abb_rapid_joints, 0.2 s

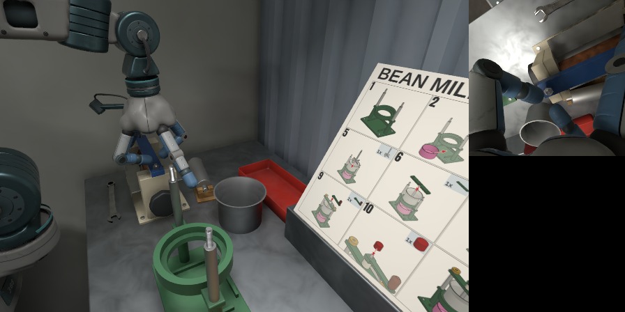R joints 6 -9 -13 120 0 73 -11, 484 -5 135, 0 0 -100, 97 23 0, 18, tips 0 -19 127, 124 0 139, 0 18 127, -124 0 139. Torso joints 518. Base. Camera 366 -527 431, 45 75 -48, 85 -52 -2
MoveAbsJ [5.9,-8.7,-13.3,119.8,0.4,73.5,-11.1], vmax, fine, tool0;
g_MoveTo 17.6;
Set_thumb [0.0,-18.6,127.4];
Set_index [123.6,0.0,138.5];
Set_middle [0.0,18.0,127.0];
Set_ring [-123.6,0.0,138.5];
Set_torso [518.1];
Set_base [0.0,0.0,0.0];

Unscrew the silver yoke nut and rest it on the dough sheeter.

MoveAbsJ [5.9,-8.7,-13.2,120.2,0.4,73.1,-11.1], vmax, fine, tool0;
g_MoveTo 17.8;
Set_thumb [0.0,-18.4,126.9];
Set_index [123.9,0.0,138.2];
Set_middle [0.0,18.2,127.2];
Set_ring [-123.9,0.0,138.2];
